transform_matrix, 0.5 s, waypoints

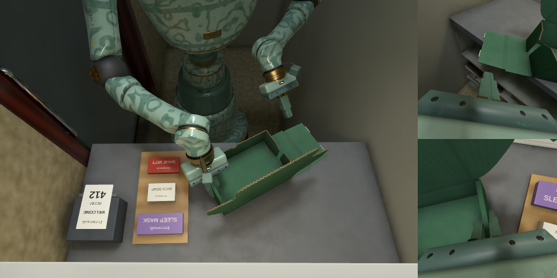R 586 -130 890, 49 10 -87, 20 -98 0, 9. L 406 179 869, 76 17 -62, 21 -98 0, 0. Base. Camera 761 -179 1597, -42 10 -90, 28 96 -2
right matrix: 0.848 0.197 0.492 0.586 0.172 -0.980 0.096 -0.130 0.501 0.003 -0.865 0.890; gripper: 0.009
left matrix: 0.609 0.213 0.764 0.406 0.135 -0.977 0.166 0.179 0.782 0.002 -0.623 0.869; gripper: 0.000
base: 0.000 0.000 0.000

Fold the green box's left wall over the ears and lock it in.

right matrix: 0.852 0.194 0.487 0.586 0.171 -0.981 0.092 -0.129 0.495 0.005 -0.869 0.886; gripper: 0.000
left matrix: 0.559 0.203 0.804 0.440 0.120 -0.979 0.164 0.184 0.820 0.004 -0.572 0.832
